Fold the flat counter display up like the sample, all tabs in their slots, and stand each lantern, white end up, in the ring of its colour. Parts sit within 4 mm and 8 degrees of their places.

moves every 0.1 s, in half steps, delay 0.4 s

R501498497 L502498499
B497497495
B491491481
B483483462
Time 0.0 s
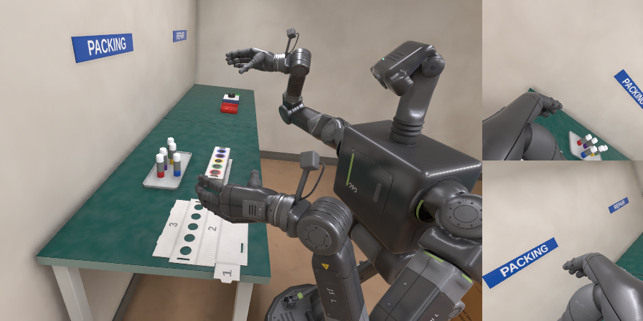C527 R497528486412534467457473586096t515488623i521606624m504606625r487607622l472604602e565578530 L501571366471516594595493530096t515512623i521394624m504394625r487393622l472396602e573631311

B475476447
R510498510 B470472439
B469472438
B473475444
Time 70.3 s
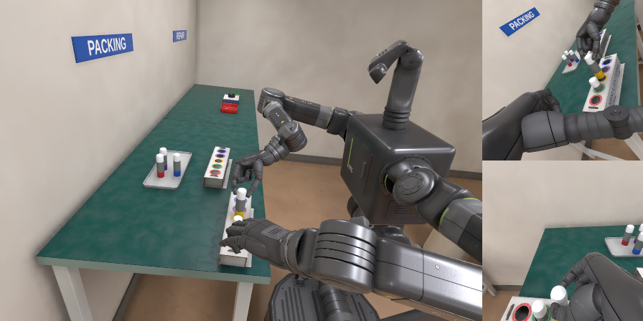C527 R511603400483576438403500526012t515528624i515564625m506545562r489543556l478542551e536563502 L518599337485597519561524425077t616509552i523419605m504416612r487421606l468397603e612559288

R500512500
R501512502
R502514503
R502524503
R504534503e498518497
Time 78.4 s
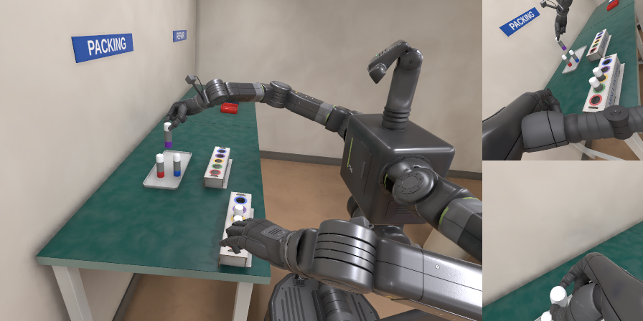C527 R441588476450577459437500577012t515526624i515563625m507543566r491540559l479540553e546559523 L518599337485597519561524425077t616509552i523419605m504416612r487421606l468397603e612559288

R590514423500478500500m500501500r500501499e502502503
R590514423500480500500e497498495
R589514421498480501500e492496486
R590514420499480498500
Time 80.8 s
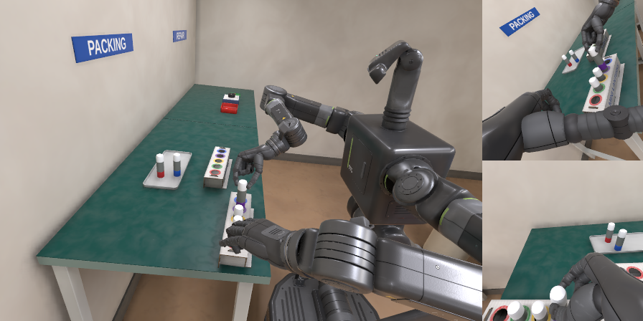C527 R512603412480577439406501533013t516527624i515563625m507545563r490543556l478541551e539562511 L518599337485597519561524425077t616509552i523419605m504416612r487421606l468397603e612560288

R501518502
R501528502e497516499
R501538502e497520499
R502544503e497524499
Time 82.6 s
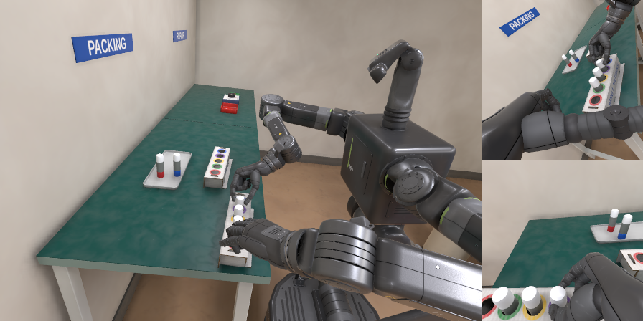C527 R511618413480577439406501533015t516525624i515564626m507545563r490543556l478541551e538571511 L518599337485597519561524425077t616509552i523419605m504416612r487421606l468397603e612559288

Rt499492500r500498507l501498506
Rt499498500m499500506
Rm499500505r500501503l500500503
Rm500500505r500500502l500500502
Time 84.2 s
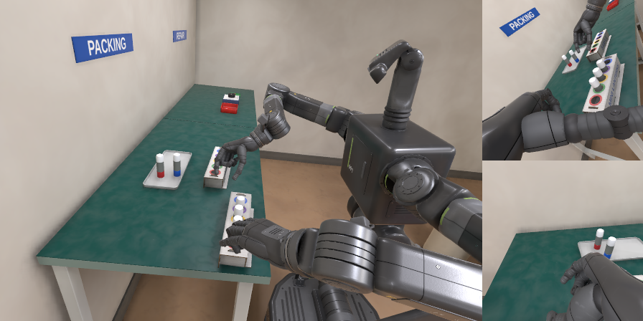C527 R496602425477579443408502540030t515516624i515577626m507544574r490540566l479540559e543561519 L518599337485597519561524425077t616509552i523419605m504416612r487421606l468397603e612559288

R407504575508516498500e497502495
R408508574508516498500e495502491
R408510574505516497500e489508483
R409510571505514497500e486508478
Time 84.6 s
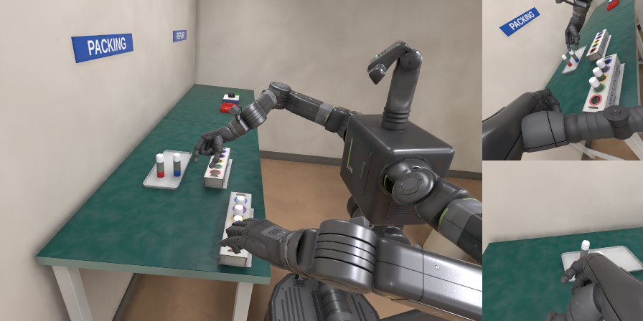C527 R479602437475582449412503548030t515516624i515577626m507544574r490540566l479540559e545560523 L518599337485597519561524425077t616509552i523419605m504416612r487421606l468397603e612560288

R408512574508514498500e482510471
R408512574508514498500e480510463
R416512567506514499500e477514458
R427512559506512499500e478514457
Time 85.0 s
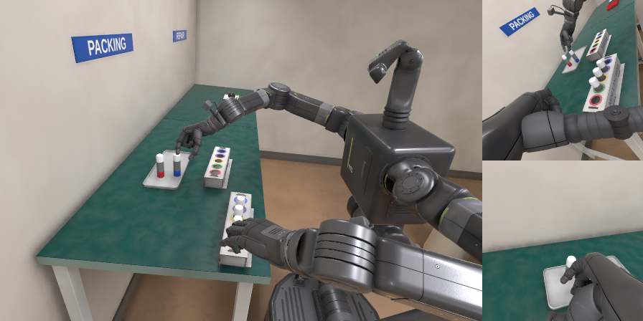C527 R458604453472585456418502557030t515516624i515577626m507544574r490540566l479540559e544561521 L518599337485597519561524425077t616509552i523419605m504416612r487421606l468397603e612559288

R452508541504508500500e483510466
R478502522
hold
R503498501
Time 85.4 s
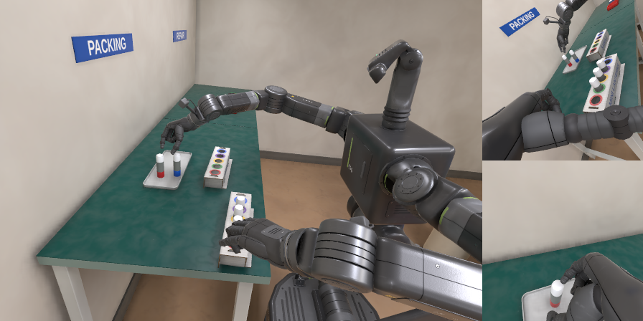C527 R440607467470588463423501564030t515516624i515577626m507544574r490540566l479540559e541563515 L518599337485597519561524425077t616509552i523419605m504416612r487421606l468397603e612559288

hold
R502500499t500503500i500496500
R498510497t500505500i500494500
R496520493t500505500i500494500
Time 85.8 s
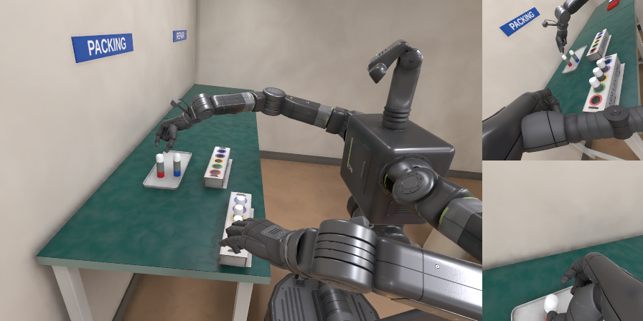C527 R436607471469588465425500566030t515516624i515577626m507544574r490540566l479540559e539564511 L518599337485597519561524425077t616509552i523419605m504416612r487421606l468397603e612559288

R496530493t500505500i500493500
R496530493t500504500i500493500
R498534497t500504500i500493500
R499532498t499504500i500493500
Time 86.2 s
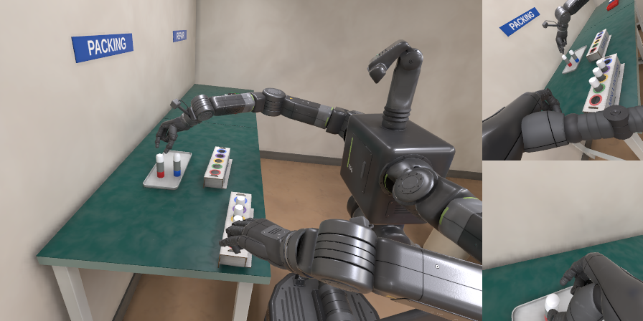C527 R435609470469588465425500566025t515519624i515573626m507544574r490540566l479540559e538565511 L518599337485597519561524425077t616509552i523419605m504416612r487421606l468397603e612559288

R501522502t499505500i500493500
Rt500501500i500496499
R503500501t501508498i502491497m500500499r500500499
Rt501514496i502485494m500500497r500500497l500500497
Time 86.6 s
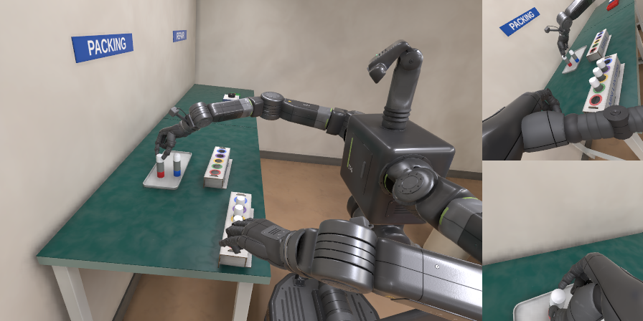C527 R434615469469588465425500566017t515523625i515566626m507544574r490540566l479540559e537568508 L518599337485597519561524425077t616509552i523419605m504416612r487421606l468397603e612559288

Rt502519495i503483494l501500497
R501494502t501518495m500500497r500500497
R503472501m500500497r500500497l501501498
R504442500m500500497l500500498
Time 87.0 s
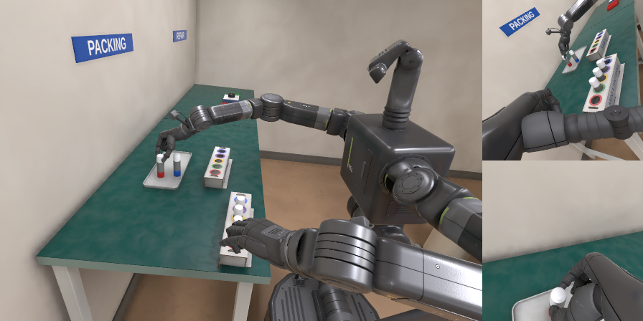C527 R434618469469588465425500566014t515524625i516562626m507544574r490540565l479540559e537570508 L518599337485597519561524425077t616509552i523419605m504416612r487421606l468397603e612559288

R514414488500494500500m500500497r500500497l500500498e505456504
R527408471500488500500m500500497r500500497l500500498e510450510
R546424447500478500500
R560452427500470500500m500500497r500501498l500501498
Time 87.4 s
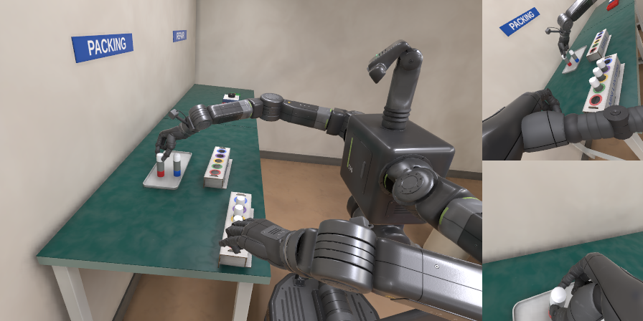C527 R434615468469588465425500566013t515525624i516562626m507544570r490540561l479540555e537569508 L518599337485597519561524425077t616509552i523419605m504416612r487421606l468397603e612559288

R570474415500464500500
R572482412498464501500t502517495m500500497
R574484411499464498500m500501498r499501499l500501499e507488508
R572484412499464498500e502488499
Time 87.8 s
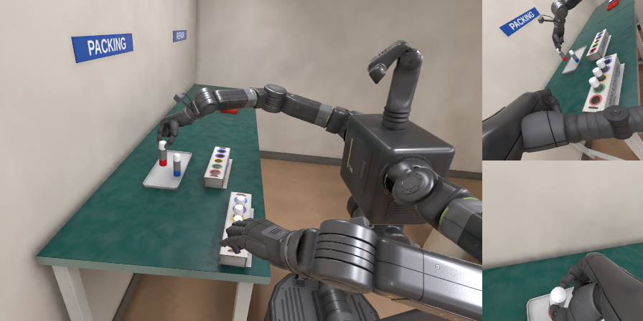C527 R439601463471588463420500561013t515525624i516562626m507544567r491540559l479540553e539561510 L518599337485597519561524425077t616509552i523419605m504416612r487421606l468397603e612559288

R572484412500464500500e500490496
R571486410500462500500r500501499e497494490
R571484410500462500500e493494483
R571484410499462498500e494492481
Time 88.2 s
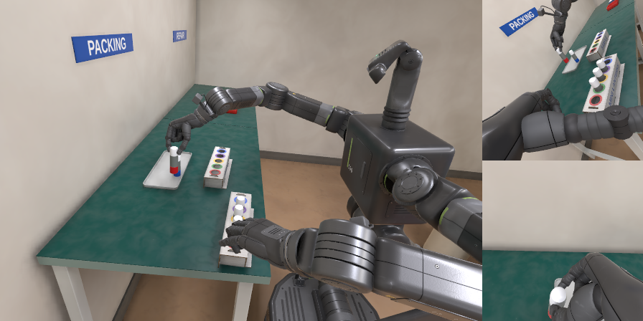C527 R454597444482588457407500537013t515525624i516562626m507545563r490541557l478542552e540559514 L518599337485597519561524425077t616509552i523419605m504416612r487421606l468397603e612559288

R574486411497464499500
R574482411498464501500
R572486412500464500500
R571484410500462500500
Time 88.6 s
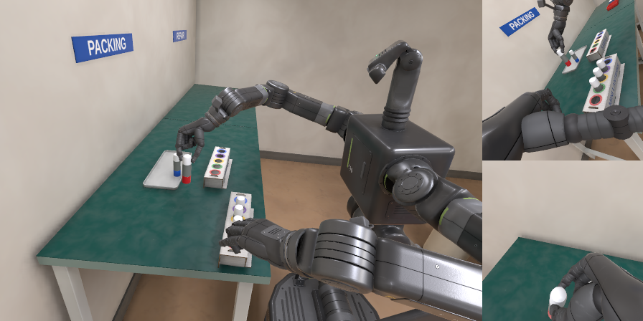C527 R467594428492589454401500517013t515525624i516562626m507545563r490542556l478542551e540557512 L518599337485597519561524425077t616509552i523419605m504416612r487421606l468397603e612559288

R571486410499464498500e486496455
R573484409499464498500e488492450
R571484410500464500500t503517496r500501500e489494447
R571484410498464501500e489496444
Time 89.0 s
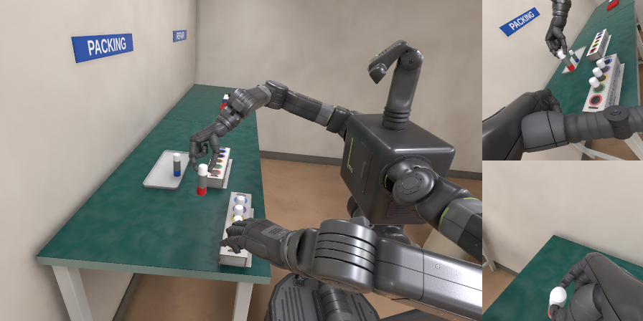C527 R481592410503588453400500492013t515525624i516562626m507545563r490542556l478542551e538556507 L518599337485597519561524425077t616509552i523419605m504416612r487421606l468397603e612559288

R569494414498466501500
R564504421500468500500
R546530447500478500500
R525554475500488500500
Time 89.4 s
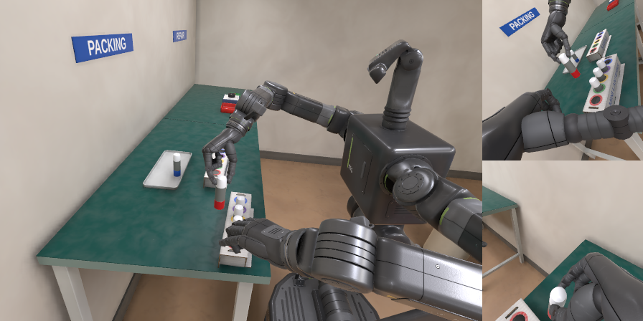C527 R495589392515588456405500468013t515525624i516562626m507545563r490542556l478542551e536555497 L518599337485597519561524425077t616509552i523419605m504416612r487421606l468397603e612559288

R509564495
R503560501
R501538502e498520501
R501514502e500504500
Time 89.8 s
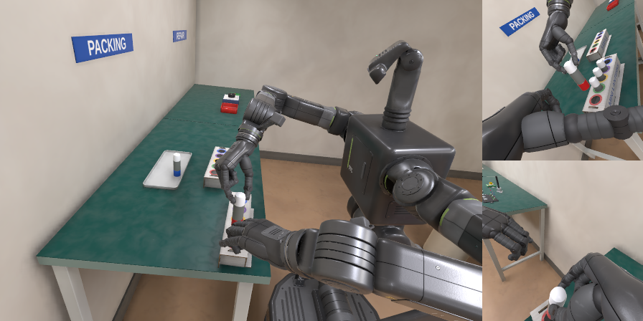C527 R508592377524589460414500449014t516525624i516562626m507545563r490543556l478542551e534557487 L518599337485597519561524425077t616509552i523419605m504416612r487421606l468397603e612559288

Re501496497
hold
hold
R498502501501500497500
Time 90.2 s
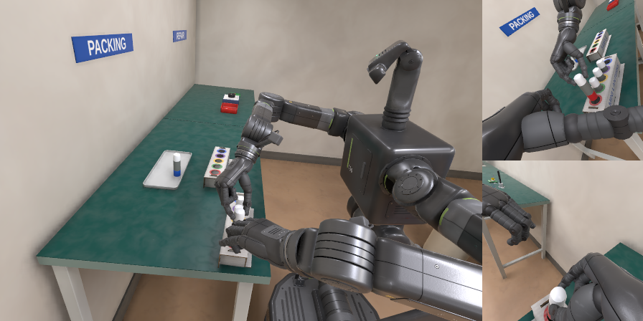C527 R508603376525588460415500448014t516525624i516562626m507545563r490543556l478542551e533564487 L518599337485597519561524425077t616509552i523419605m504416612r487421606l468397603e612559288

R496508500
R498512501501500497500
R501512502
R503512501
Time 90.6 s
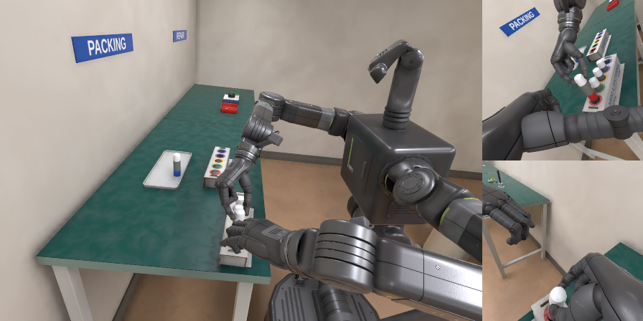C527 R508603376525589460415500448014t516525624i516562626m507545563r490543556l478542551e533563487 L518599337485597519561524425077t616509552i523419605m504416612r487421606l468397603e612559288

R503514501
R503524501
R502532503
R502540503
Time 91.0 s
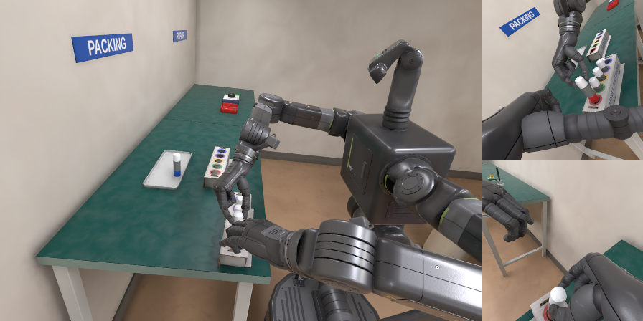C527 R508605376526588461415502448014t516525624i516562626m507545563r490543556l478542551e533565486 L518599337485597519561524425077t616509552i523419605m504416612r487421606l468397603e612559288

R502542503e498518497
R503536501
R503526501
R503512501
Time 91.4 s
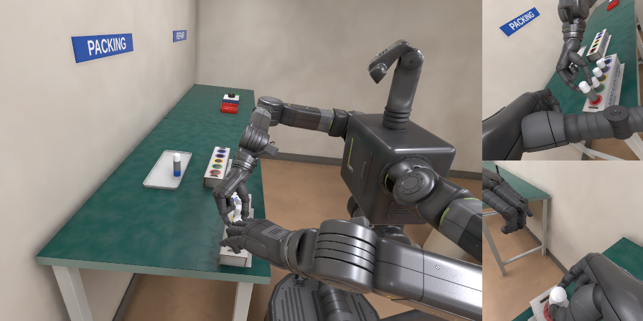C527 R508611376526588461415502448014t516525624i516562626m507545563r490543556l478542551e533567486 L518599337485597519561524425077t616509552i523419605m504416612r487421606l468397603e612559288

hold
hold
hold
Rt501509498i501491497
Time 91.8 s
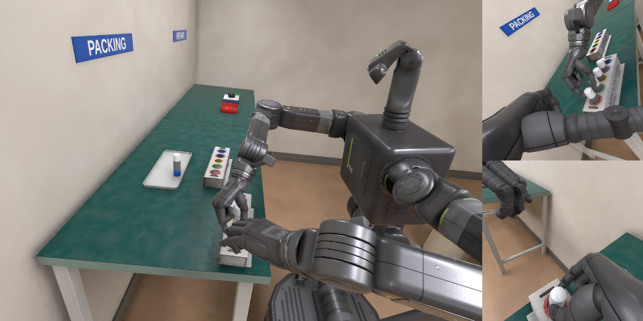C527 R508618376526588461415502448014t516525624i516562626m507545563r490543556l478542551e532571486 L518599337485597519561524425077t616509552i523419605m504416612r487421606l468397603e612559288

Rt501500500i500499500
Rt500499500i500501500
Rt500499500i500501500
Rt500498500i500502500
Rt500498500i500503500
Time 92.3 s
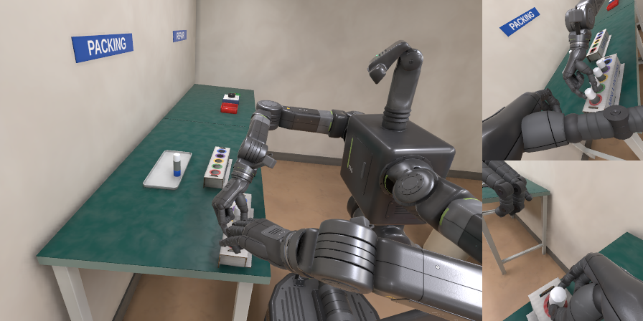C527 R508618376526588461415502448014t516525624i516562626m507545563r490543556l478542551e532571486 L518599337485597519561524425077t616509552i523419605m504416612r487421606l468397603e612559288

Rt499492500i500511500m500499504r500499502l500498502
Rt499491500i500513500m500499506r500498506l501498503
Rt499494500i499510500m500500506r500499505l501498506
Rt499499500m499500506r500499503
Rm499499505r500500502
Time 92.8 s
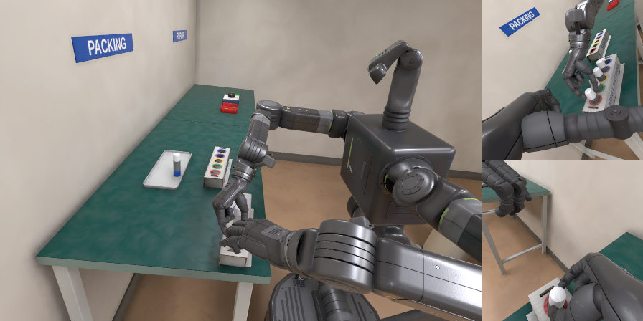C527 R508618376526588461415502448018t517522624i516565626m507545563r490543556l478542551e532571486 L518599337485597519561524425077t616509552i523419605m504416612r487421606l468397603e612559288

Rr500500502l500500502
R502482503m500500502r500500502l500500502
R498454505r500500502
R492430518500504500500r500500502l500500501
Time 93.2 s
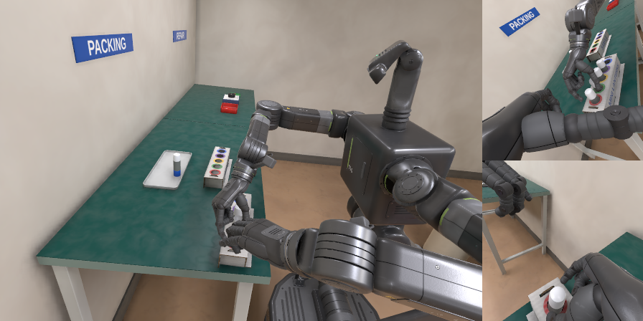C527 R508618376526588461415502448032t515515624i515578626m507544570r490541562l479539557e532571486 L518599337485597519561524425077t616509552i523419605m504416612r487421606l468397603e612559288

R484420537498512501500
R472436561496522500500r500499501e509462550
R460460584494532501500e514472566
R452482598494538501500e517486575
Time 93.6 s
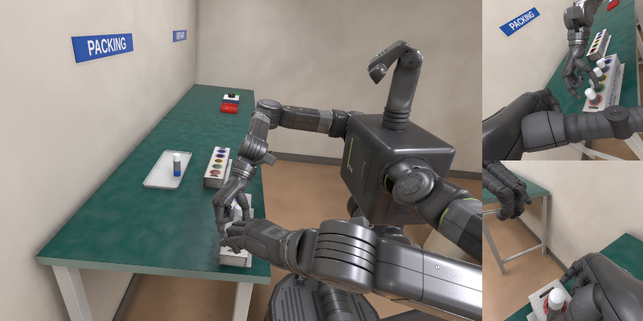C527 R508615376526588461415502448031t515515624i515578626m506544574r490541564l479539559e533570486 L518599337485597519561524425077t616509552i523419605m504416612r487421606l468397603e612559288

R452490602494540501500e519498576
R451494601494542501500e521502571
R451492601495542503500e523502565
R451496601495542503500e523500558
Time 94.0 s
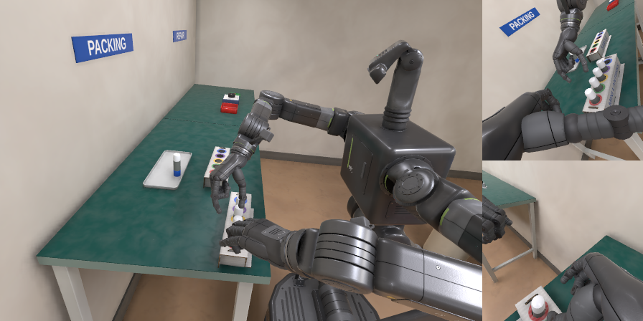C527 R502603386520587456409501460031t515515624i515578626m506544574r490540566l479539559e534563495 L518599337485597519561524425077t616509552i523419605m504416612r487421606l468397603e612559288

R452498602494540501500
R452500602494540501500
R452504602494542501500
R451504601495542503500e522508540
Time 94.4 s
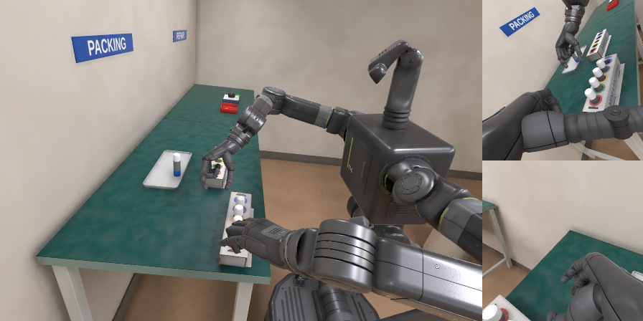C527 R491602405506586448401499486031t515515624i515578626m506544574r490540566l479539559e538563509 L518599337485597519561524425077t616509552i523419605m504416612r487421606l468397603e612559288

R449506602495542503500e520510537
R449506602495542503500e520508532
R449510602494542501500e518512529
R449508602492542502500e514512522
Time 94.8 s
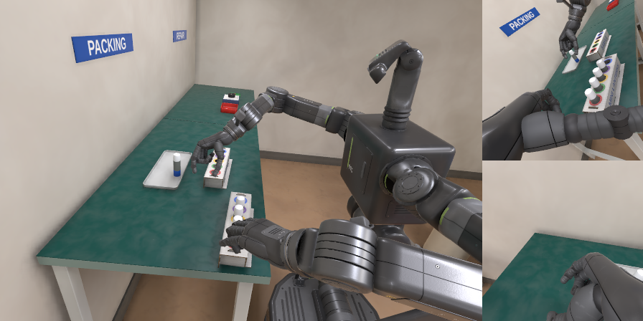C527 R481602425490583445401498514031t515515624i515578626m506544574r490540566l479539559e543565520 L518599337485597519561524425077t616509552i523419605m504416612r487421606l468397603e612559288

R451512601494542501500e512514518
R449512602495542503500e511512515
R450510599495542503500e508510510
R454514594494540501500e504512507
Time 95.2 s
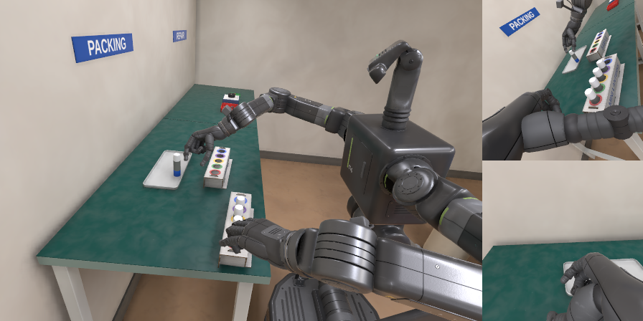C527 R469603444474581447409497541031t515515624i515578626m506544574r490540566l479539559e547566527 L518599337485597519561524425077t616509552i523419605m504416612r487421606l468397603e612559288

R461510581494534501500e501510502
R472506557497524502500
R487500530
hold
